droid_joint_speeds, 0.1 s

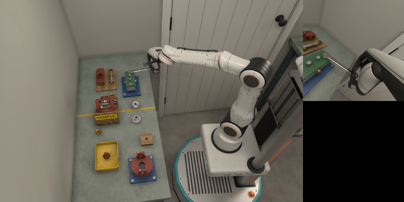R joints 38 -3 116 -51 43 54, 460 -398 78, 8 -9 -99, 25 -96 10, 0, tips 25 53 155, 27 81 158, 9 64 89, -14 61 80, -30 54 77. Torso joints 349. Base. Camera 503 617 1147, -2 -59 -81, -100 4 0

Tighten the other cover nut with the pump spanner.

[-0.26, -0.02, 0.02, -0.37, 0.52, 0.61, 1.00, 0.000, 0.000, 0.000, 0.000, 0.000, 0.000, 0.000, 0.000, 0.000, 0.000, 0.000, 0.000, 0.000, 0.000, 0.000, 0.000, 0.000, 0.000, 0.00]
